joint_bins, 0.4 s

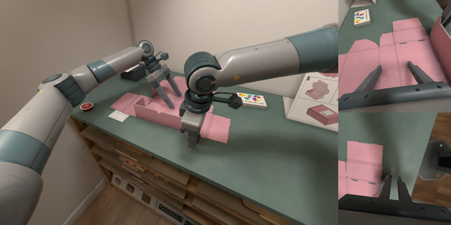R joints 112 15 -98 121 -79 80 25, 455 5 34, 10 -2 -99, -97 20 -11, 20. L joints 84 31 -74 71 113 -84 -62, 704 110 19, -12 -57 -81, -98 20 0, 95. Torso joints 549. Base. Head 12 40. Camera 135 19 424, 75 16 -65, 21 -98 0

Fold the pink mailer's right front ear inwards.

123 136 127 109 130 133 102 102 128 128 128 128 128 128 128 189 128 128 128 128 128 128
